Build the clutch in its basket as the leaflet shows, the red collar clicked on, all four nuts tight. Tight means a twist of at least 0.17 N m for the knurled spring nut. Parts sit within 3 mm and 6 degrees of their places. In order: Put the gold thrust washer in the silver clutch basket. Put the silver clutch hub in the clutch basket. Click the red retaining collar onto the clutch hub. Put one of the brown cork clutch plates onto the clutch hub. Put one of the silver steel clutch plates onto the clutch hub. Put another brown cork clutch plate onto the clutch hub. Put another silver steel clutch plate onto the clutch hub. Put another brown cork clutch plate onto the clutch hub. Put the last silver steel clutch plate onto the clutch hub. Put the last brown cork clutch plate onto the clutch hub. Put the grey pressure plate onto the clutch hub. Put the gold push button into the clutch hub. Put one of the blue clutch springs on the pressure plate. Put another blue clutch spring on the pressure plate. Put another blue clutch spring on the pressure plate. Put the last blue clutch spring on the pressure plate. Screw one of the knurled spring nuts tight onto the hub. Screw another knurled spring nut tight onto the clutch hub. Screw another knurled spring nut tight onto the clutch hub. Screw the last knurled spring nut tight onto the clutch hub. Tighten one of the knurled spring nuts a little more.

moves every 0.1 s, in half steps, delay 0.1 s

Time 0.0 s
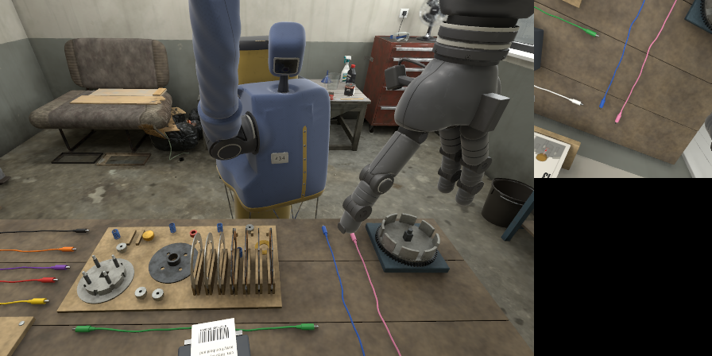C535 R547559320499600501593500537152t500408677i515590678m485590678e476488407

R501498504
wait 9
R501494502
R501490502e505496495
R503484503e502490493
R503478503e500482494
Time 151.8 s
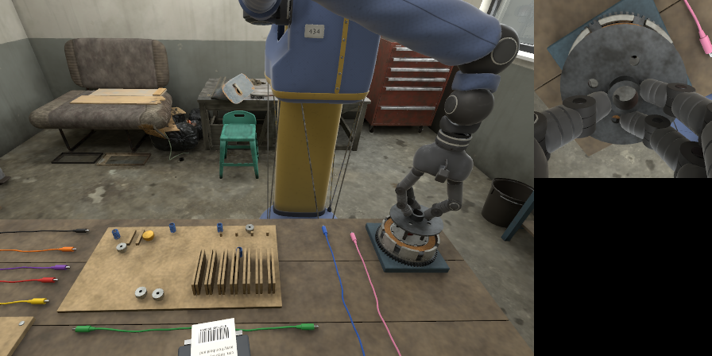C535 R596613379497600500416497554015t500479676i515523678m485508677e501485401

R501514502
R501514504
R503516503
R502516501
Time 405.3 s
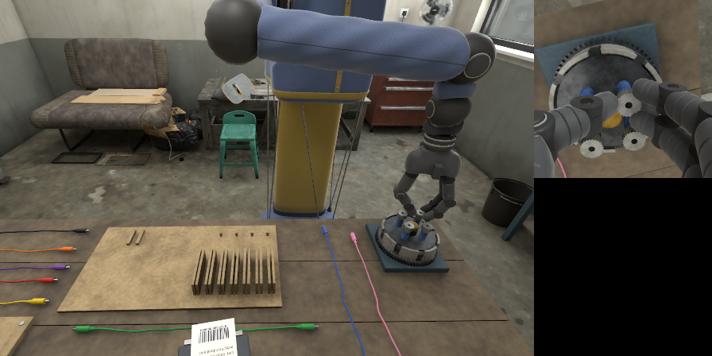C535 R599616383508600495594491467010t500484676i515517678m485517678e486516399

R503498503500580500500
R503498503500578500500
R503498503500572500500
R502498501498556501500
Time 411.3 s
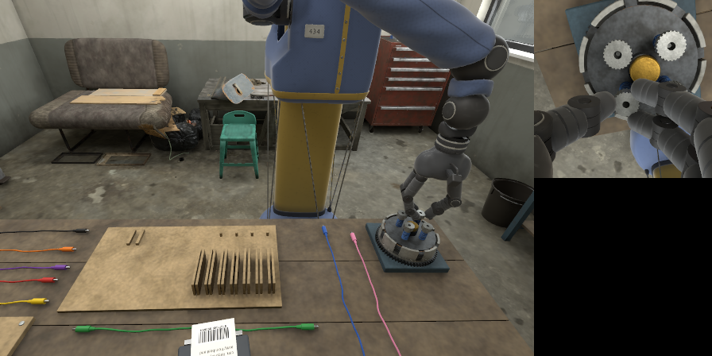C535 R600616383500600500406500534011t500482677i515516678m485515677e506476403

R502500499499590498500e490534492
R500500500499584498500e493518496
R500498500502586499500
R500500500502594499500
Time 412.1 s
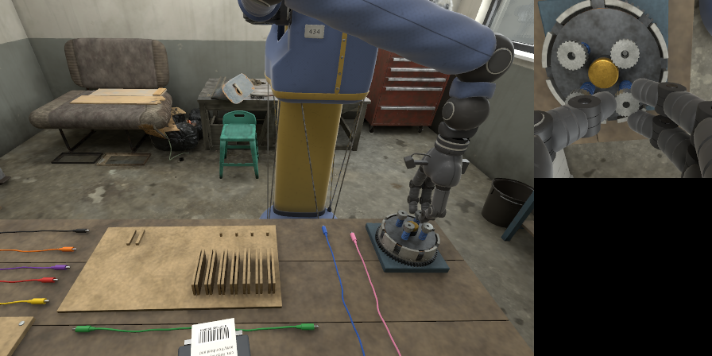C535 R600616382500600500522500598011t500482677i515516678m485515678e500491399

R499500502499598498500
R499500502499598498500
R499500502500596500500e495536497
R499500504500594500500
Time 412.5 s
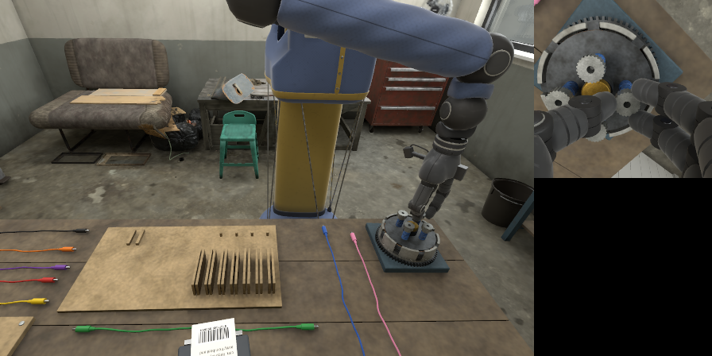C535 R599617382501600499582500557011t500483676i515517678m485516678e496500398

R501500504500594500500e498530499
R501500504502594499500
R501500504500590500500
R501500504500586500500e498512499
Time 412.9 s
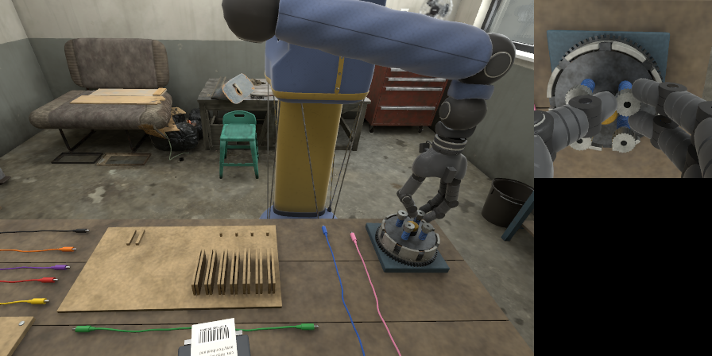C535 R599616383500600500599500488011t500483676i515517678m485516678e495507398

R501500504500584500500e499504498
R501500504500582500500i500491497
R503500503500582500500e506478500
R503498503500574500500e515438502
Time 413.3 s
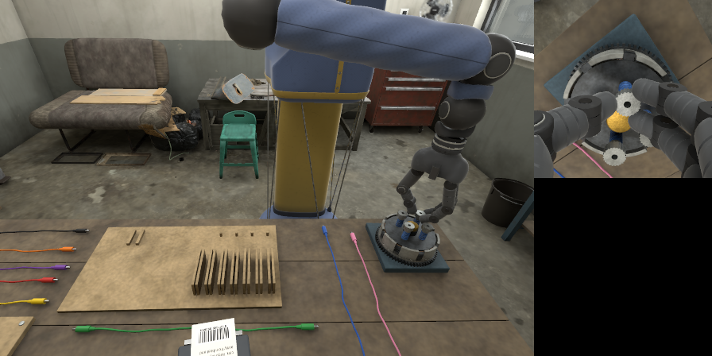C535 R599617383500600500572500431011t500483676i515517678m485516678e494510398

R503498503500560500500t500508497m500497499e518436504
R502498501500536500500e507462502
hold
Rt500507497i500492497
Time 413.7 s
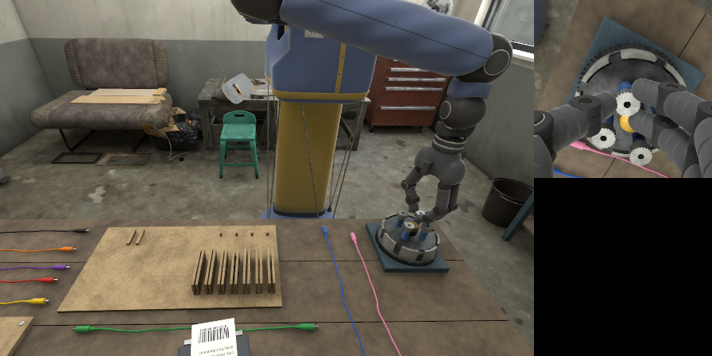C535 R599617383500600499542500409011t500483676i515517678m485516678e497498399

Rt500508497i500491497m500496499
Rt500506498i500493497m500497499
R502492501500496500500t500502499i500498499m500499500e502486501
R502484501500492500500t500499500i500501500m500501500e507464504
R501480502500474500500t500498500i500502500m500502500e512448507
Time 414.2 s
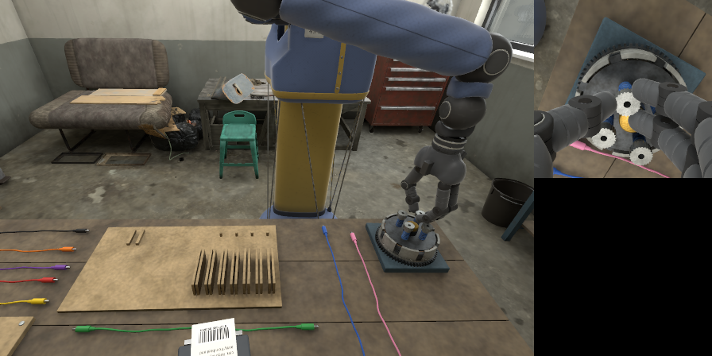C535 R599616383500600500543500410012t500483677i515517678m485516678e497496399

R501480502498454501500t500497500i500503500m500504500e512452507
R501488502498432501500t500496500i500504500m500504500e512468505
R501496498500414500500i500503500e512472505
R501500498501410502500t500498500m500502500
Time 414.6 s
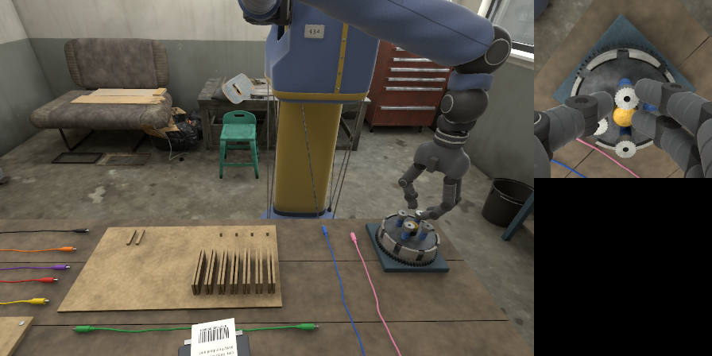C535 R599613383500600499570499429018t500479677i515520678m485520678e499486400

R501498498499416502500
R504496501500416500500
R504496501500412500500
R502498499498406501500
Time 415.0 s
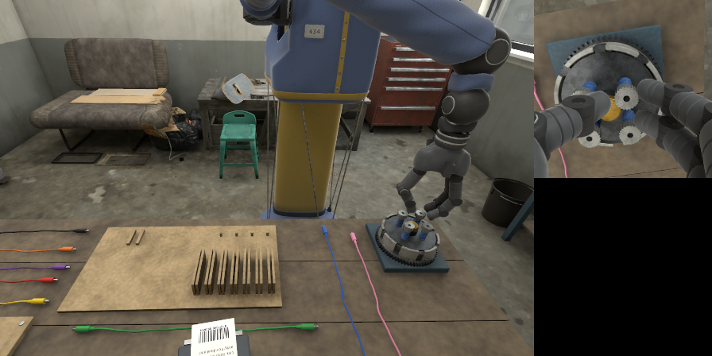C535 R599614383500600500599500488022t500477677i515522678m485521678e502480402

R502498499499402502500
R504496501501400502500e526464512
R506498500501400502500
R506498500498400501500e528464513
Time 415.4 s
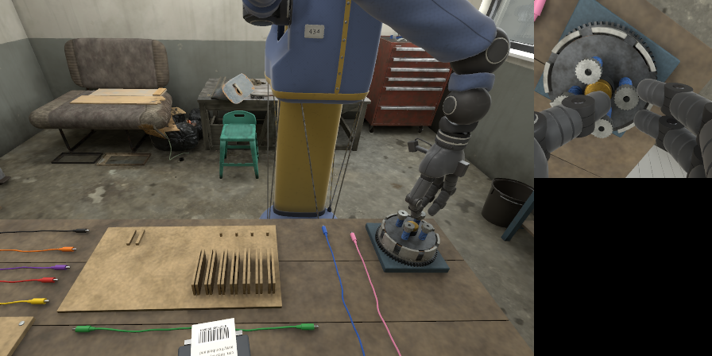C535 R599614382500600500581500559022t500477677i515522678m485521678e506472404

R504498501498400501500
R503496503498398501500e534460518
R505496503498398501500
R505498505501400502500e536464519
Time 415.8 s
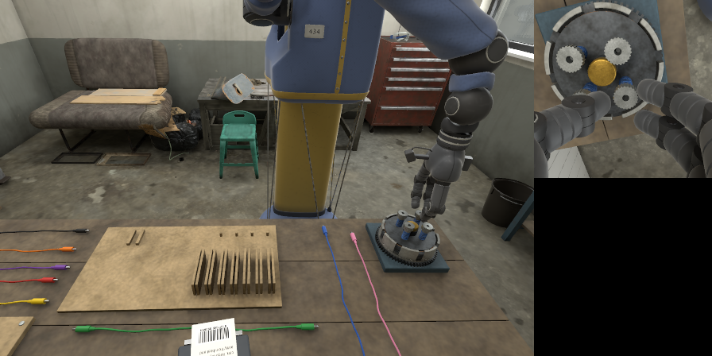C535 R600614382500600499517501599022t500477677i515522678m485522678e513463408

R505498505501398502500
R503496503498396501500e539464523
R501498504498396501500
R502498506498394501500e544466525
